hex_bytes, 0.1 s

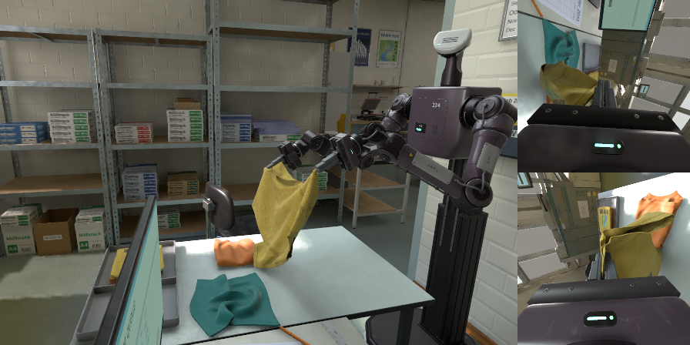R 53 301 1290, -81 51 -27, 49 86 16, 4. L 195 228 992, -83 48 -30, -45 -88 -16, 0. Base. Camera 662, 0 24 97, 100 -2 0

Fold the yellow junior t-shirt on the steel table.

80791E7B87E080180EFFF8026F17A7826800802FE7800800800
